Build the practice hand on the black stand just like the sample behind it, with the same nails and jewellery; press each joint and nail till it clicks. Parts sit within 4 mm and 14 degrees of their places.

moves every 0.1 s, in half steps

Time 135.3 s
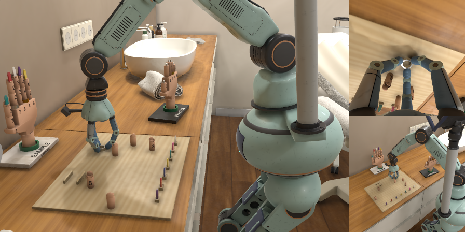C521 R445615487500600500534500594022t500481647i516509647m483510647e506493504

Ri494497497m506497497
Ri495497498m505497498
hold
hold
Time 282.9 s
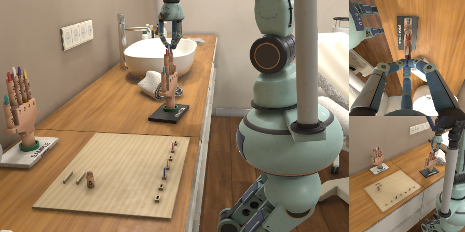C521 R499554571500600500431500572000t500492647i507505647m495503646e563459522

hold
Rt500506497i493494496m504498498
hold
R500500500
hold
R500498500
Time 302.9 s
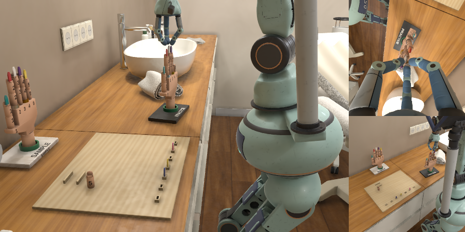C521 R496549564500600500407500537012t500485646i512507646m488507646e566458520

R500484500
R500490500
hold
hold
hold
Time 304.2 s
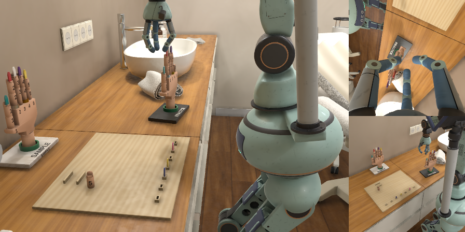C521 R487552540500600501404500529029t500478646i520511647m481511646e566458520

R464538400498488501500
R463542401498486501500
R463542401498486501500
R463544401496486502500
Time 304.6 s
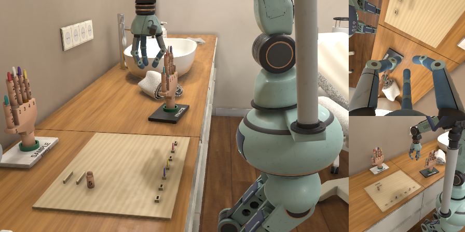C521 R479561518500600501402500520029t500478646i520511647m481511646e557460520

R463544401496484502500
R463544403498484501500
R464546404498484501500
R464546404498484501500
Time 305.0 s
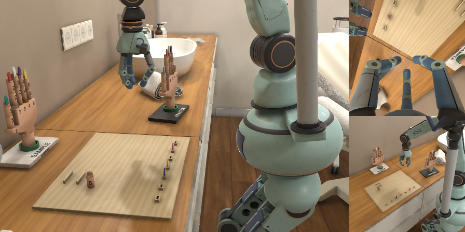C521 R471571497500600501400500508029t500478646i520511647m481511646e543464515

R463546403498484501500
R462548403498486501500
R462548405498486501500
R464548404498486501500
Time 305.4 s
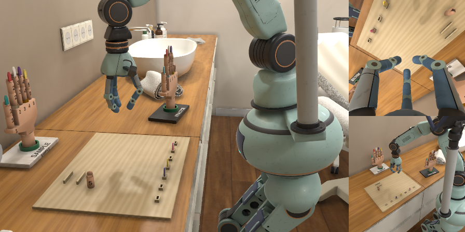C521 R463581476500600501400500496029t500478646i520511647m481511646e530472505

R464548404498486501500
R465548406498488501500
R465548411498490501500
R465548413496490502500
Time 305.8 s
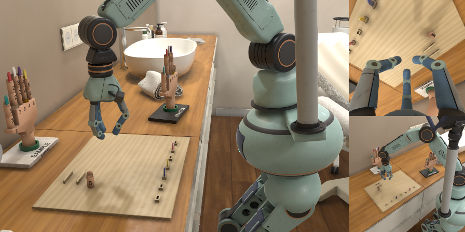C521 R455591455501600501401501487029t500478646i520511647m481511646e519484492

R469544420496490502500
R472538429498492501500
R479530444
R485522463499498503500
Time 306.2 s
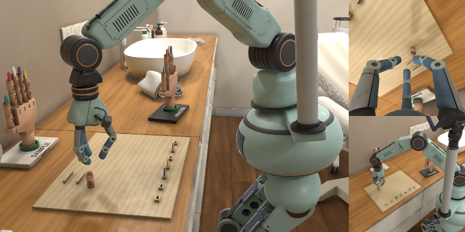C521 R449599439501600500402501482029t500478646i520511647m481511646e512495483

R490514476
R495508487
R496504495
R497502499500498500500
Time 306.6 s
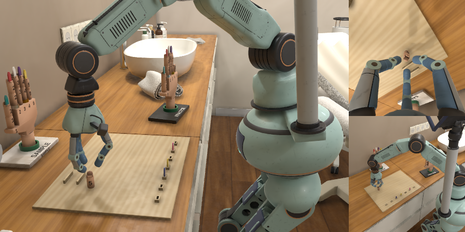C521 R448601436500600500402500481029t500478646i520511647m481511646e511498480

hold
hold
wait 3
R502502499
R502506499
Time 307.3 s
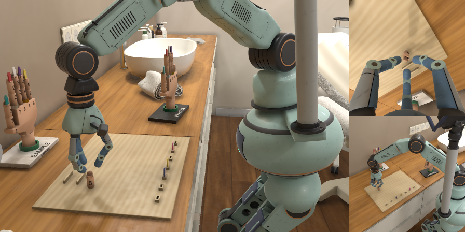C521 R448602436500600500402500481029t500478646i520511647m481511646e511499480

R502514499
R503522501
R503532501
R500538500
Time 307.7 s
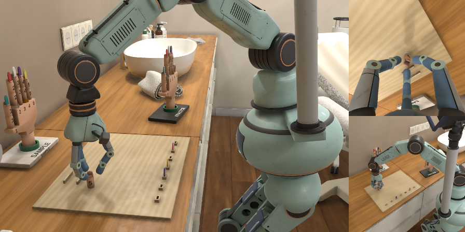C521 R448608436500600500402500481029t500478646i520511647m481511646e510500479

R500530500
R500520500
R500508500
hold
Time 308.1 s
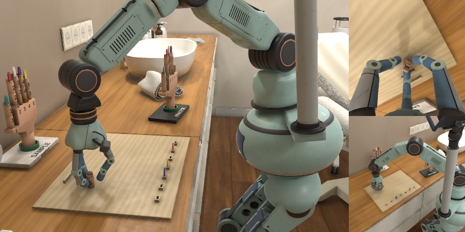C521 R448611436500600500402500481029t500478646i520511647m481511646e508503479

Rt500504500i495498500m504498500
hold
Rt500504500i495497500m504498500
Rt500504500i495497500m504498500
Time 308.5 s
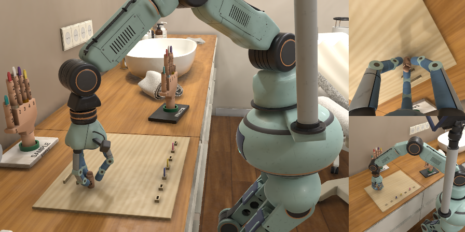C521 R448611436500600500402500481020t500482646i515509647m484509646e508503479

Rt500504500i495497500m504498500
Rt500504500i495497499m504498500
Rt500501500i499499499m501500500
Rt500509496i487492492m512493493
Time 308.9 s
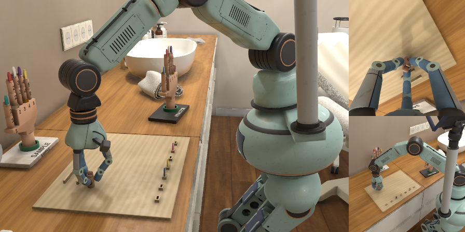C521 R448611436500600500402500481015t500484647i513507647m486508647e508503479

Rt500518489i476486482m524486483
Rt500525484i469482474m531482475
Ri470483476
Rt500523486m529482477
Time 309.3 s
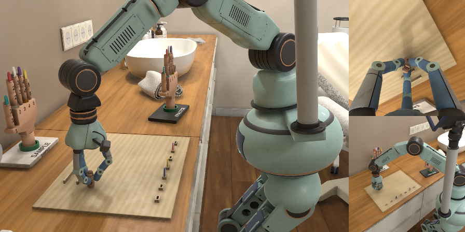C521 R448611436500600500402500481011t500486645i511506645m488508646e508503479

hold
hold
R501494502
R500486506
R507474521500498500500
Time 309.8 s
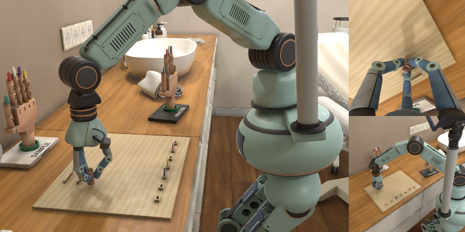C521 R448609437500600500402500480011t500486645i511506645m488508646e509502479

R514464539500496500500
R523454560500492500500
R530446576500488500500
R533440588500484500500
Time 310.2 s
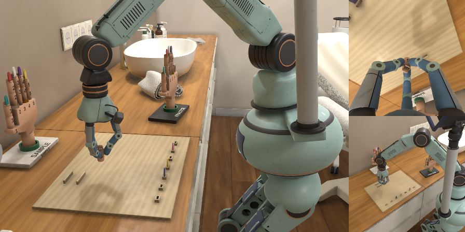C521 R454598451499600500404499473011t500486645i511506645m488508646e514489488

R533436595501482497500
R534438596501480497500
R537438597502478499500i470484477m529481476
R536438596502478499500
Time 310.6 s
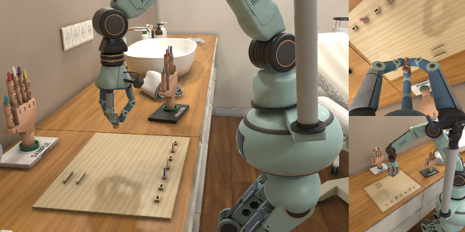C521 R462585472499600499409499459011t500486645i511506645m488507646e526475502

R536438596502476499500
R534440596502474499500
R535440598501474497500
R537440597501474497500
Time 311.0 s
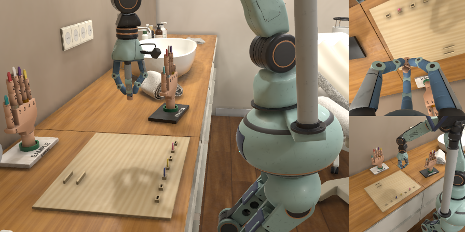C521 R470571493500600499419499442011t500486645i511506645m488507646e540465513

R537440597504472498500
R535442598504472498500
R536444600502472499500
R536446600502474499500
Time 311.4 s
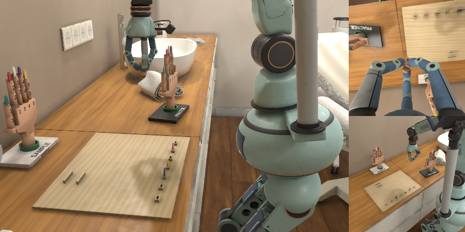C521 R478559515499600499433499426011t500486645i511506645m488507646e555460519

R536446602502472499500
R536448602502474499500
R537450604504476498500
R538454606504476498500
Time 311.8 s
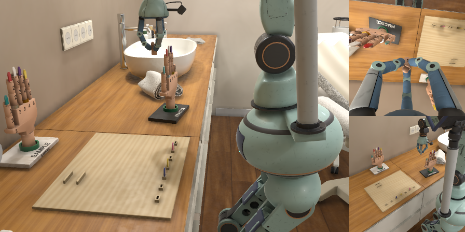C521 R486548537499600499448499415011t500486645i511506645m488507646e566458520

R538458606502476499500i471485478
R538464606502478499500
R538474606504480498500
R535488598504484498500
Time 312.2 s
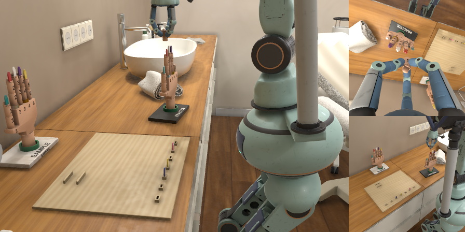C521 R495541560499600499462499408011t500486645i511506645m488507646e569458518

R530500587502488499500
R527514573502490499500
R519528555504492498500
R512542538
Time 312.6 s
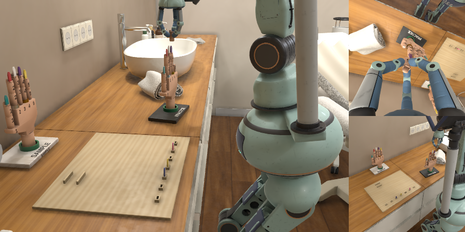C521 R500544573499600500468499405011t500486645i511506645m488507646e565458520

R507548521502498499500
R504548509
R501540502
R500528500
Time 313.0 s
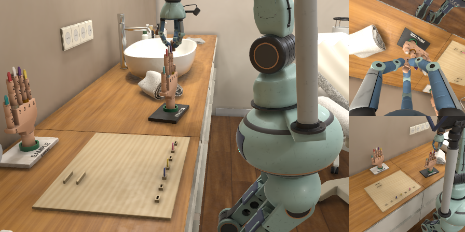C521 R501555576500600500469500405011t500486645i511506645m488507646e562459523

R500518500
R500508500
hold
hold
R500500500
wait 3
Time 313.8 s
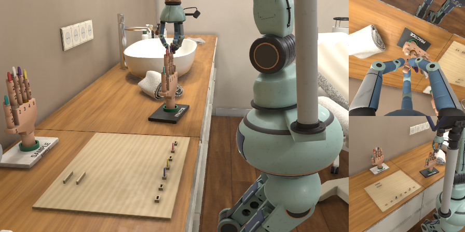C521 R501556576500600500469500405011t500486645i511506645m488507646e561459524

R500506500
R500512500500502500500
R500520500
R500526500502504499500
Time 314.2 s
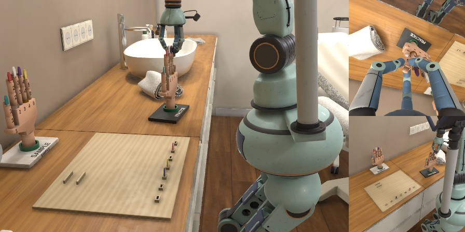C521 R501560576500600500468500405011t500486645i511506645m488507646e560459524

R499528498
R499526498
R500524500501502502500
R500520500
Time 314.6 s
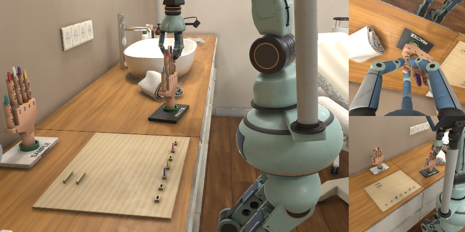C521 R501565576499600501466501406011t500486645i511506645m488507646e558460526

R502518499
R500524500t500523485i472485479m529481475
R500526500
R500522500
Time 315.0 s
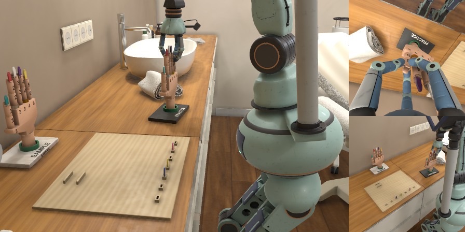C521 R501567576499600502466501406011t500487645i511506645m488507645e558460526

Rt500522486i471483476m529483477
R500516500
R500508500
R500500500
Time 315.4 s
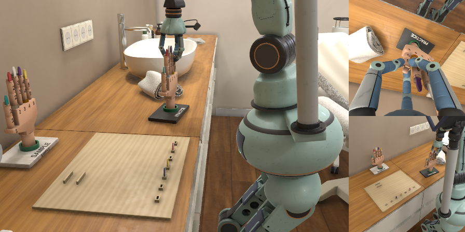C521 R501567576499600502466501406011t500486645i511506645m488507645e558460526

R500496500
R500494500
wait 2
R501494502
hold
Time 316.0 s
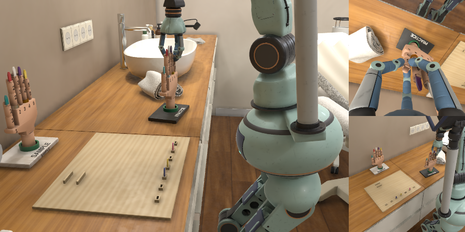C521 R501567576499600501466501406011t500486645i511506645m488507645e558460526

hold
Rt500518490i477487483m523486484
Rt500506498i491495496m508495496
Rt500499500i501500500m499500500
R500496500t500497500i502501500m498501500
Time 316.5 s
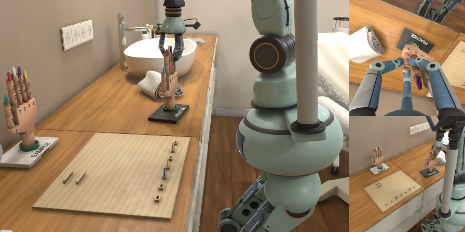C521 R501566576499600501466501406015t500484646i512507646m486508646e558460526

Rt500496499i503502499m497502499
hold
Rt500499500
Rt500499501i504502501m498501501
Rt500498501i504502501m497501501
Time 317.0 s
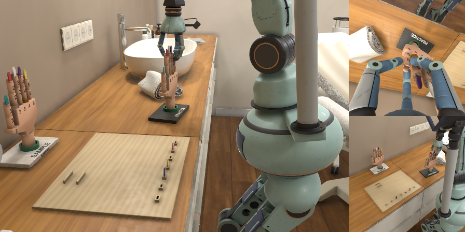C521 R501566576499600501466501406021t500481645i515509645m484510645e558460526

Rt500497501i504502501
Rm498501501
hold
Ri501501500
hold
R500492500
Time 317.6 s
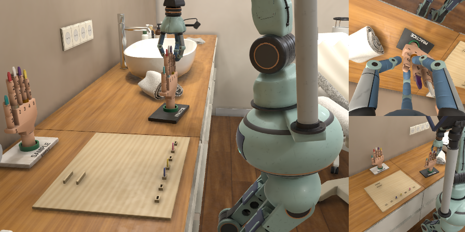C521 R501566576499600501466501406028t500478646i519511646m481511647e558460526

R500482500
R500470500
R500456496
R499442487499506498500
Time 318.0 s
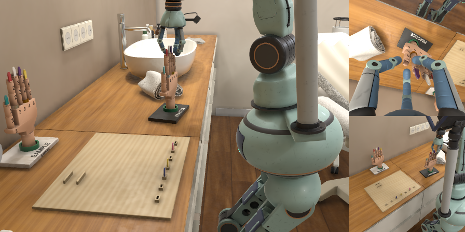C521 R501559576499600501466501406028t500478646i519511646m481511647e561459524

R500434474499512498500t500504500i496498500m504497500
R498438453500516500500
R498446434498524501500t500504500i496498500m505497500
R497466415498532501500t500501500i499499500m502499499
